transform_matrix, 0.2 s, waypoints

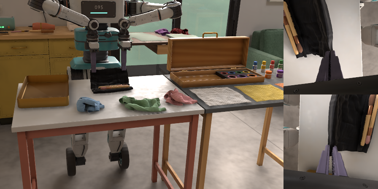R 306 -60 94, 0 1 -100, 100 2 0, 8. L 297 119 94, 0 0 -100, -100 -1 0, 2. Base. Camera 2111 -300 618, -90 27 -35, 27 96 3
right matrix: -0.016 1.000 0.001 0.306 1.000 0.016 0.005 -0.060 0.005 0.001 -1.000 0.094; gripper: 0.008
left matrix: 0.012 -1.000 0.003 0.297 -1.000 -0.012 0.001 0.119 -0.001 -0.003 -1.000 0.094; gripper: 0.002
base: 0.000 0.000 0.000

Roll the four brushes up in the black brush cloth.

right matrix: -0.013 1.000 0.002 0.325 1.000 0.013 0.002 -0.060 0.002 0.002 -1.000 0.113
left matrix: 0.012 -1.000 0.003 0.317 -1.000 -0.012 0.001 0.118 -0.001 -0.003 -1.000 0.113; gripper: 0.005
